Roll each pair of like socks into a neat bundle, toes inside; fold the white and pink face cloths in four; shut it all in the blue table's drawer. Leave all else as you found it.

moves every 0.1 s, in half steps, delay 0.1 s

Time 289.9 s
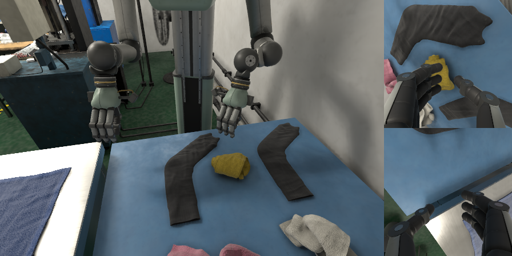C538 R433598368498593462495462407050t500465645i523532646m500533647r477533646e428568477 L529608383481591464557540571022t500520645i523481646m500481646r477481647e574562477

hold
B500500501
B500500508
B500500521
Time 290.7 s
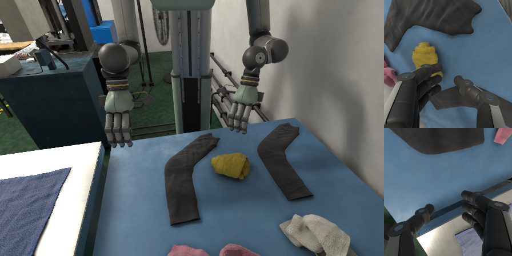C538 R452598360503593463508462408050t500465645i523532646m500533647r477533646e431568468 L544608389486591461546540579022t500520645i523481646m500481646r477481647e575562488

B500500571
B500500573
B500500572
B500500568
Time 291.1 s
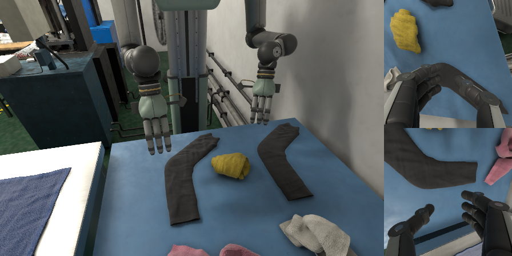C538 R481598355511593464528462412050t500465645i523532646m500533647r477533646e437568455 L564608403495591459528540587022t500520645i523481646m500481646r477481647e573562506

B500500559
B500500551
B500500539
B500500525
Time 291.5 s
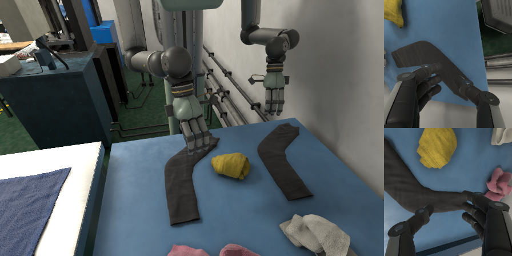C538 R502598355517593466542462417050t500465645i523532646m500533647r477533646e443568447 L577608415501591459514540590022t500520645i523481646m500481646r477481647e569562519

hold
hold
hold
hold
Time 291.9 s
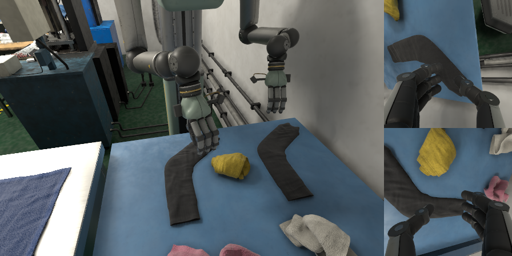C538 R504598355517593467543462418050t500465645i523532646m500533647r477533646e443568446 L578608416502591459513540591022t500520645i523481646m500481646r477481647e569562520

hold
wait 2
L501498498500500497500
L508498493499502494500e496502495
L516498489501504493500e493506489
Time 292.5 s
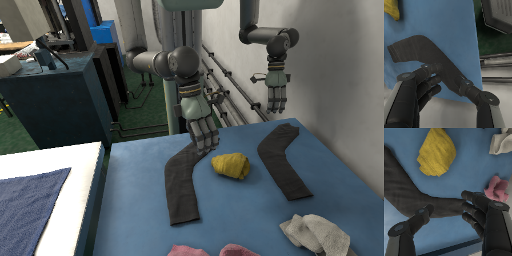C538 R504598355517593467543462418050t500465645i523532646m500533647r477533646e443568446 L579608416503591459514540591022t500520645i523481646m500481646r477481647e569562520

L522498484499504492500e491506488
L529496482500506487500e490506487
L535498481502506484500e487508485
L539498482504506482500e485508483
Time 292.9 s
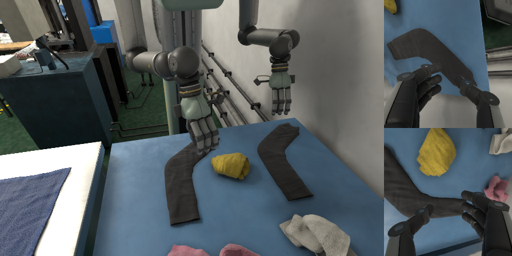C538 R504598355517593467543462418050t500465645i523532646m500533647r477533646e443568446 L585608412508591459520539590022t500520645i523481646m500481646r477481647e566563516

L542498485506508482500e486508482
L545500487508510483500e486508479
L545502492511512483500e486506479
L542504498514512485500e486508479
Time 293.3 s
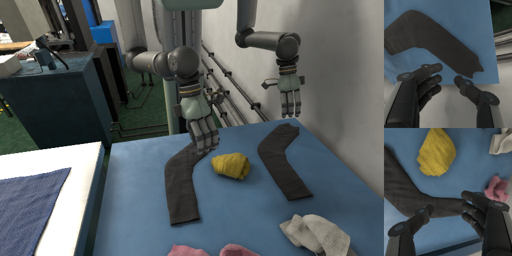C538 R504598355517593467543462418050t500465645i523532646m500533647r477533646e443568446 L594609409517591463531531590022t500520645i523481646m500481646r477481647e562565512

L539506502517512488500e486506476
L532510507520514490500e487506477
L527512511521516493500e490506477
L519512515520516498500e488506476
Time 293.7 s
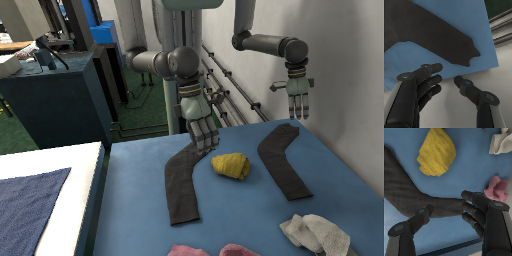C538 R504598355517593467543462418050t500465645i523532646m500533647r477533646e443568446 L602611410521594474541516590022t500520645i523481646m500481646r477481647e557567506

L512512517520518500500e488504476
L506514518519518505500e488504476
L499514517517518508500e489502479
L493514515514516508500
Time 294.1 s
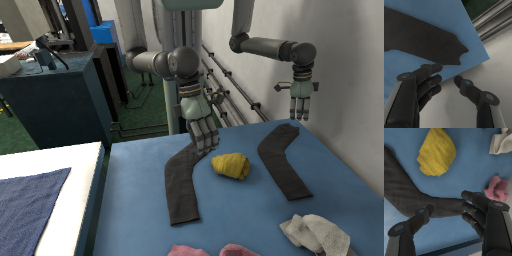C538 R504598355517593467543462418050t500465645i523532646m500533647r477533646e443568446 L605614413516598485552505585022t500520645i523481646m500481646r477481647e553568501

L490512513512516507500
L490510513511514509500e494502482
L489508511508512509500e494502485
L489504507504508508500e494500488
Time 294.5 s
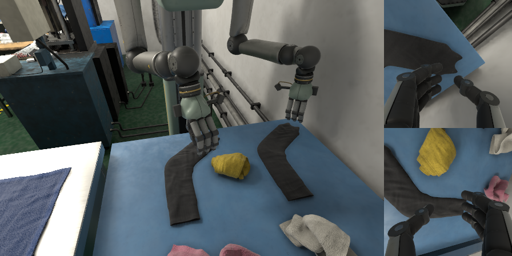C538 R504598355517593467543462418050t500465645i523532646m500533647r477533646e443568446 L603617416508599492561501579022t500520645i523481646m500481646r477481647e551568497

L492502507504506505500
L495502504503504502500
hold
hold
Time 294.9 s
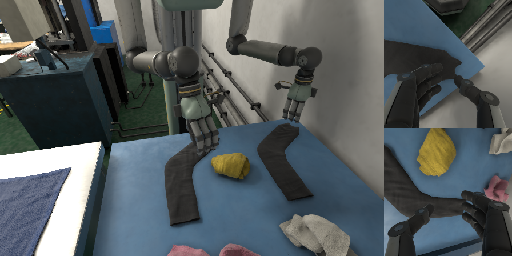C538 R504598355517593467543462418050t500465645i523532646m500533647r477533646e443568446 L601618417504600494565502576022t500520645i523481646m500481646r477481647e550568496

hold
hold
L500508500502500501500
L500520497503500502500
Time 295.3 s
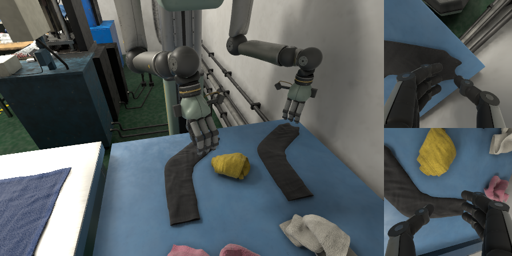C538 R504598355517593467543462418050t500465645i523532646m500533647r477533646e443568446 L601619416503600495565502576022t500520645i523481646m500481646r477481647e551568496

L499524494505500504500
L499524494505500504500
L501524496
L500524497502500501500
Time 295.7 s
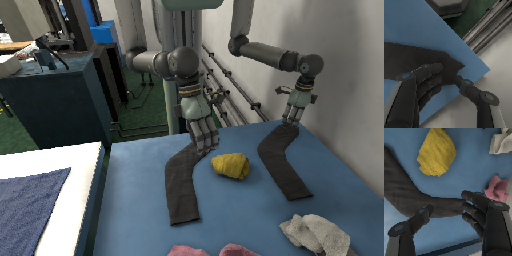C538 R504598355517593467543462418050t500465645i523532646m500533647r477533646e443568446 L602625415501600498565501576022t500520645i523481646m500481646r477481647e552568493

L500524500502500501500
L499524502
L499514502
hold
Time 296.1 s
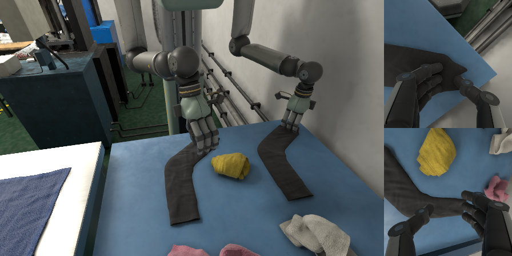C538 R504598355517593467543462418050t500465645i523532646m500533647r477533646e443568446 L602629415501600499565501576021t500520645i523482646m500481646r477482646e553568492

Li500499501m500500501
Lt500501500
Lt500499500i500500501r500501500
Lt500495500i500504500m500503500r500504500
Lm500504500
Li500504500m500504500r500504500
Lt500495500i500504500m500504500r500504500
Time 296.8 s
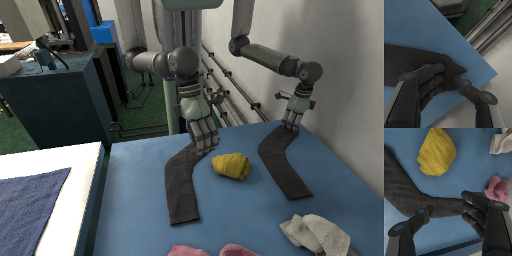C538 R503598355517593467543462418050t500465645i523532646m500533647r477533646e443568446 L602629415500600499565501576014t500516645i523485646m500485646r477485646e553568492

Lm500504500r500504500
Lt500496500i500503500r500504500
Lt500496501i500503501m500504501r500504501
Lt500496501i500503501r500504501
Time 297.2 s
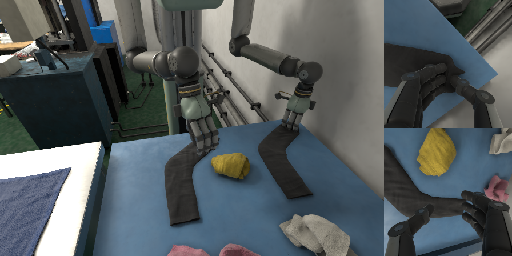C538 R504598355517593467543462418050t500465645i523532646m500533647r477533646e443568446 L602629415501600499565501576005t500512645i523489646m500489646r477490646e553568492

Lt500495500i500503500m500504500r500504500
Lt500494500i500504500m500505500r500505500
Lt500494499i500504500m500505500r500505500
Lt500499499i500504500m500501500r500505500
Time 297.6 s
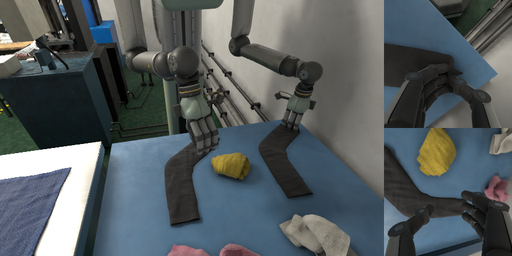C538 R503598355517593467543462418050t500465645i523532646m500533647r477533646e443568446 L602629415501600499565501576000t500509646i523493646m500491647r477494647e553568492

Li500505500r500505500
Li500505500r500504500
Li500505500
Lt500494498i500501499m500503499r500502499
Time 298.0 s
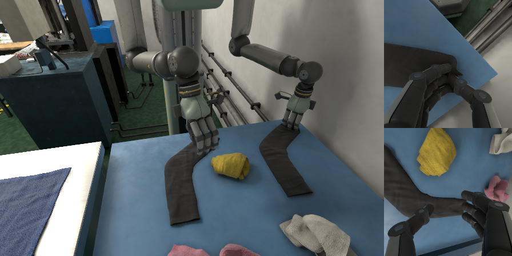C538 R503598355517593467543462418050t500465645i523532646m500533647r477533646e443568446 L602629415501600499565501576001t500510645i523498646m500492647r477499647e553568492

Lt500485493i500505497m500508497r500506496
Lt500477488i500508495m500512495r500510494
Lt500475486i500509495m500514494r500510494
hold
Lr500504498
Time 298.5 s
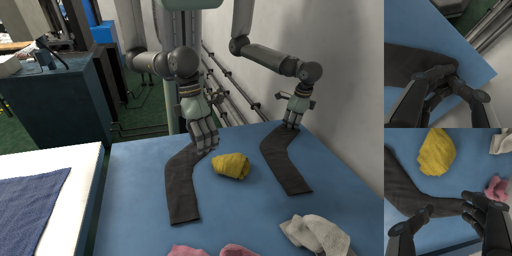C538 R504598355517593467543462418050t500465645i523532646m500533647r477533646e443568446 L602629415501600499565501576000t500507645i523505642m500490646r477508642e553568492

Li500502499
Lt500478487
Lr500501500
hold
hold
Lr500502499
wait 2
L496490499496498499500
L492480497492496497500
L491472495491496495500
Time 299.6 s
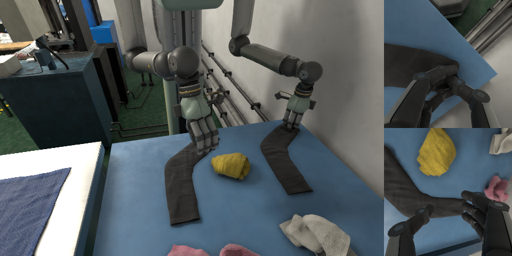C538 R504598355517593467543462418050t500465645i523532646m500533647r477533646e443568446 L601628414501600497564502577000t500505644i523507641m500488647r477509642e552568493

L491472495491498495500m500518493
L491472495491498495500
L491472495491496495500m500521492
L491472495492496497500m500521492r500501500
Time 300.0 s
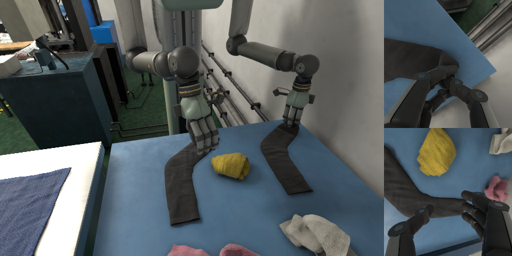C538 R504598355517593467543462418050t500465645i523532646m500533647r477533646e443568446 L600622413505599490562505578000t500501642i523507641m500486648r477510641e549568496

L492474494492496497500
L495482496495498496500i500501500
hold
hold
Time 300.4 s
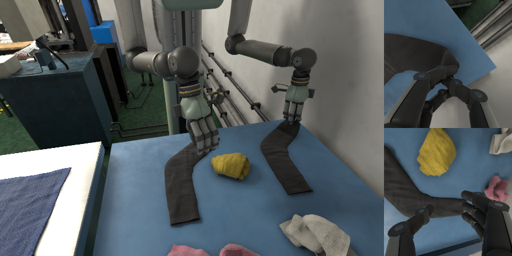C538 R504598355517593467543462418050t500465645i523532646m500533647r477533646e443568446 L599618412508599486561506579000t500500642i523508641m500485649r477511641e549568498

hold
hold
L505486481491494498500
L509472459484488495500
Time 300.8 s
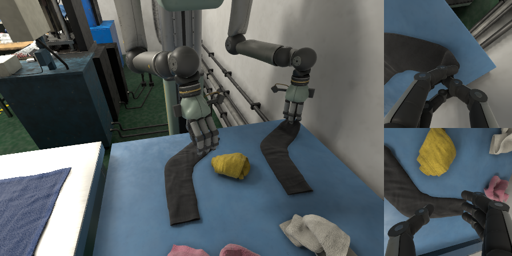C538 R504598355517593467543462418050t500465645i523532646m500533647r477533646e443568446 L599617410508598484559508580000t500500642i523508641m500485649r477511641e549568498

L511466450482488494500
L510464452481488495500
L510462452478486496500
L507462452478486496500
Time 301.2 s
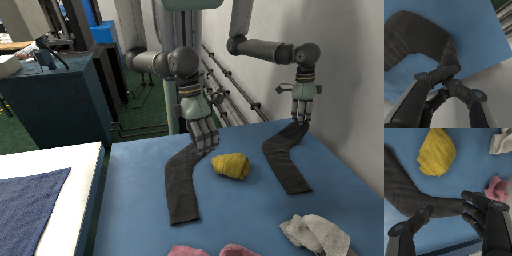C538 R504598355517593467543462418050t500465645i523532646m500533647r477533646e443568446 L602609399514595471552518584000t500499641i523508641m500485649r477511641e551568494

L507460455480488497500
L507458455478488498500
L506458454478488498500
L504456455478488498500t500486491
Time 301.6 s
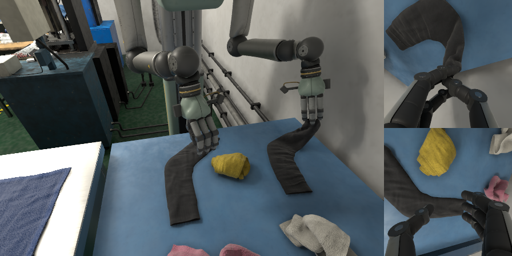C538 R504598355517593467543462418050t500465645i523532646m500533647r477533646e443568446 L604601388519589459544530585000t500499641i523508641m500485649r477511641e551568490

L505454458478490498500
L502456461480490500500
L501470476487494500500
L501488493494498501500
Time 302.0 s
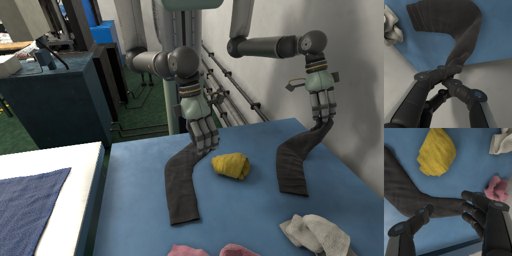C538 R504598355517593467543462418050t500465645i523532646m500533647r477533646e443568446 L605592380522583449539541583000t500499641i523508641m500485649r477511641e550568487

hold
hold
hold
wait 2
L499480484490496500500e491498485
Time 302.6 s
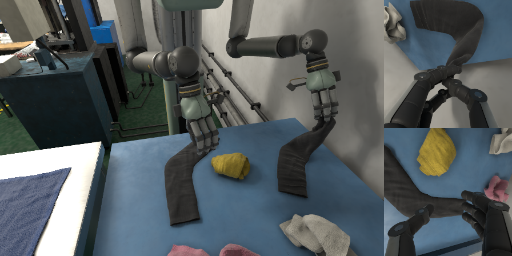C538 R504598355517593467543462418050t500465645i523532646m500533647r477533646e443568446 L605592380522583448539542582000t500499641i523508641m500485649r477511641e549568486

L500458467482492501500e482498474
L501448460478490503500e479496468
L500448462478490503500e477494467
L498448463478490503500e479494471
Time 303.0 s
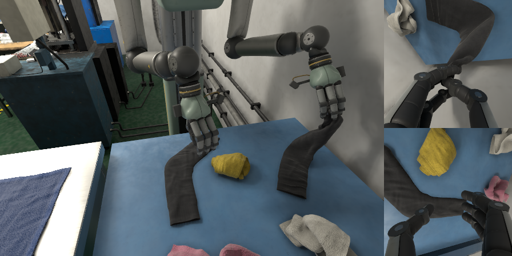C538 R504598355517593467543462418050t500465645i523532646m500533647r477533646e443568446 L605584373524576439533552578000t500499641i523508641m500485649r477511641e544567480

L499446466478490503500e493496479
L499446466476492504500e505498487
L497444468476494504500e511500489
L496444469476494504500e505498487
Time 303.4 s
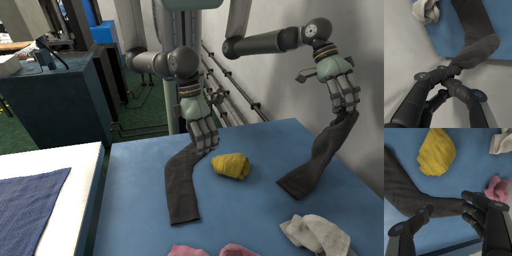C538 R503598355517593467543462418050t500465645i523532646m500533647r477533646e443568446 L605572364526565429526566570000t500499641i523508641m500485649r477511641e544567477

L493442469475494506500e504498485
L492442471477494507500e504498482
L492444474478496506500e509498485
L491442473477496507500e508496486
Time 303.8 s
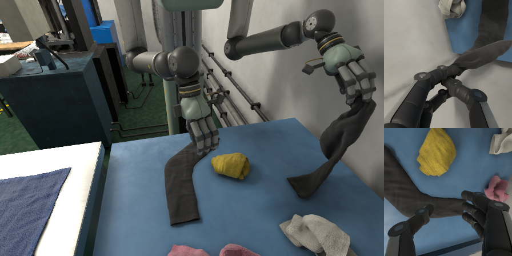C538 R504598355517593467543462418050t500465645i523532646m500533647r477533646e443568446 L604560357527554420520578559000t500499641i523508641m500485649r477511641e545566474

L491442475477496507500e514498488
L490440477475498509500e514498488
L490440480477498510500
L489438481478498508500e496494479
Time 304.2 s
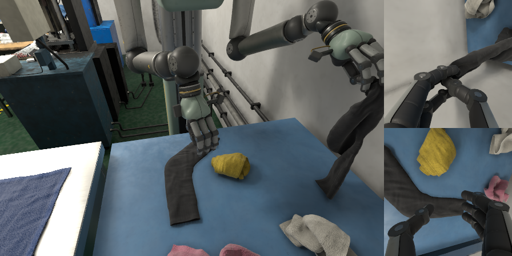C538 R504598355517593467543462418050t500465645i523532646m500533647r477533646e443568446 L602547351526541412514588545000t500498641i523508641m500485649r477511641e547566471

L486440482477500507500e513498487
L485440483475500509500e511498489
L485438486477500510500e501496483
L484438488479502511500e514496488
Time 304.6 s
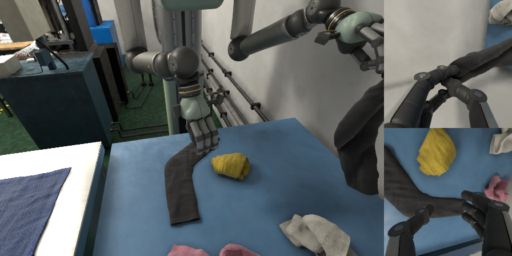C538 R504598355517593467543462418050t500465645i523532646m500533647r477533646e443568446 L599534347524527407507595529000t500498641i523508641m500484649r477511641e548565468

L484440488477502510500e520498490
L483438489477502510500
L483442492480502510500
L490464497488502506500
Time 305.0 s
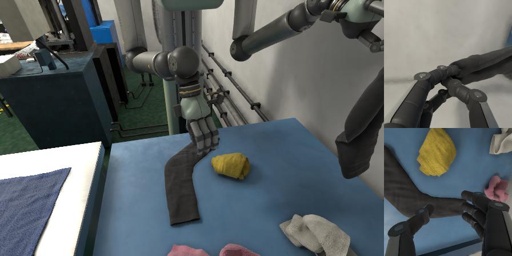C538 R504598355517593467543462418050t500465645i523532646m500533647r477533646e443568446 L596520344521513403499599513000t500498641i523508641m500484649r477511641e549564465

L494488501
hold
hold
hold
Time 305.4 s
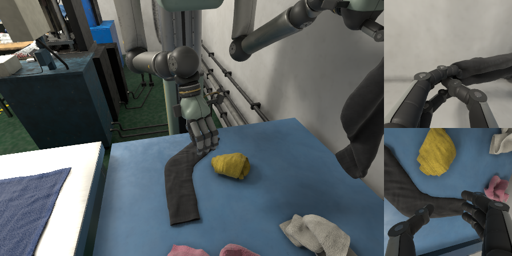C538 R504598355517593467543462418050t500465645i523532646m500533647r477533646e443568446 L595517344521510403498599510000t500498641i523508641m500484649r477511641e549564465

hold
hold
hold
hold
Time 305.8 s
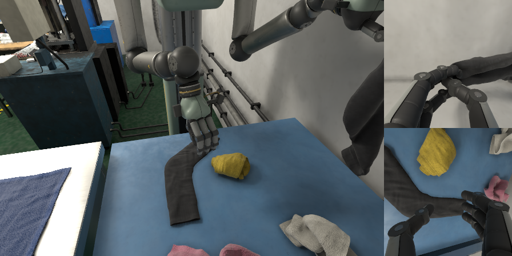C538 R504598355517593467543462418050t500465645i523532646m500533647r477533646e443568446 L595517344520510403498599510000t500498641i523508641m500484649r477511641e549564465

hold
hold
hold
hold
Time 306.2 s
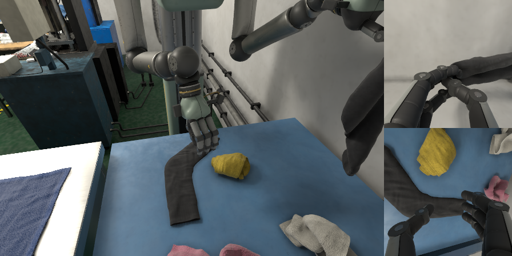C538 R504598355517593467543462418050t500465645i523532646m500533647r477533646e443568446 L595517344520510403498599510000t500498641i523508641m500484649r477511641e549564465

hold
hold
hold
hold
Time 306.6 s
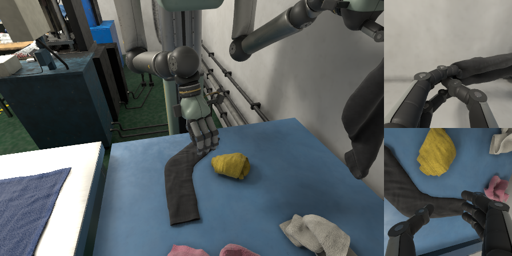C538 R504598355517593467543462418050t500465645i523532646m500533647r477533646e443568446 L595517344520510403498599510000t500498641i523508641m500484649r477511641e549564465

hold
hold
hold
hold
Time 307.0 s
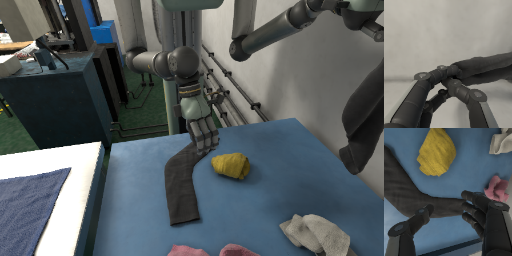C538 R504598355517593467543462418050t500465645i523532646m500533647r477533646e443568446 L595517344520510403498599510000t500498641i523508641m500484649r477511641e549564465

hold
hold
hold
hold
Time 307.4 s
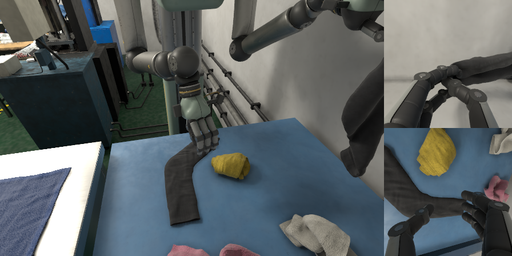C538 R504598355517593467543462418050t500465645i523532646m500533647r477533646e443568446 L595517344520510403498599510000t500498641i523508641m500484649r477511641e549564465

hold
hold
hold
hold
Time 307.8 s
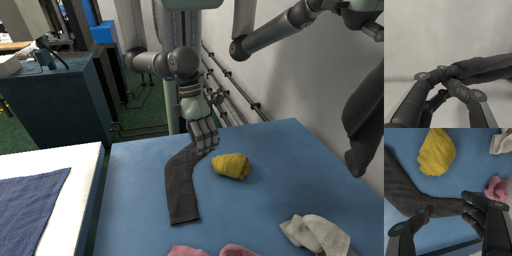C538 R504598355517593467543462418050t500465645i523532646m500533647r477533646e443568446 L595517344520510403498599510000t500498641i523508641m500484649r477511641e549564465

hold
hold
hold
hold
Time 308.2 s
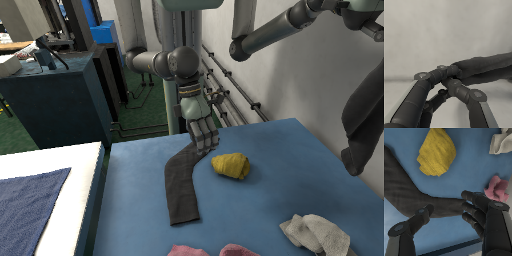C538 R504598355517593467543462418050t500465645i523532646m500533647r477533646e443568446 L595517344520510403498599510000t500498641i523508641m500484649r477511641e549564465

hold
hold
hold
hold
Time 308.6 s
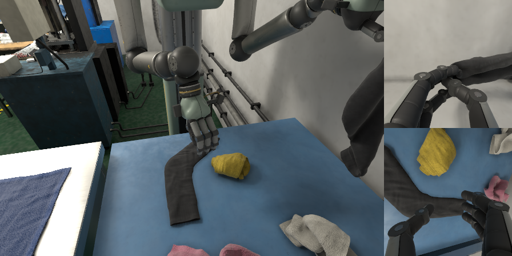C538 R504598355517593467543462418050t500465645i523532646m500533647r477533646e443568446 L595517344520510403498599510000t500498641i523508641m500484649r477511641e549564465

hold
hold
hold
hold
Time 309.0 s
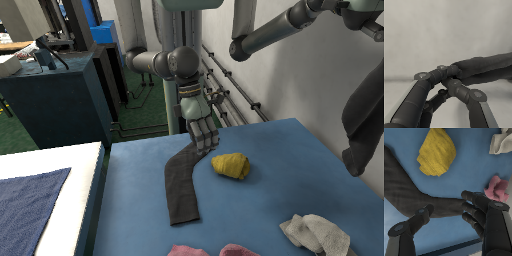C538 R504598355517593467543462418050t500465645i523532646m500533647r477533646e443568446 L595517344520510403498599510000t500498641i523508641m500484649r477511641e549564465

hold
Le521502506
Le534504511
hold
hold
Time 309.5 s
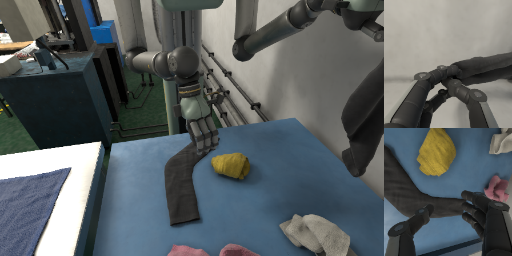C538 R504598355517593467543462418050t500465645i523532646m500533647r477533646e443568446 L595517344520510403498599510000t500498641i523508641m500484649r477511641e553565467

hold
hold
B499500496
B497500486
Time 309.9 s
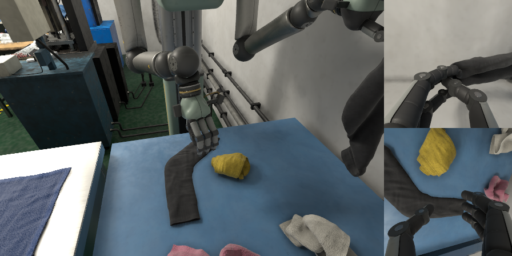C538 R503598355517593467543462418050t500465645i523532646m500533647r477533646e443568447 L594518343520510403498599510000t500498641i523508641m500484649r477511641e553565467

B495500473
B493500460
B491500450
B489499440
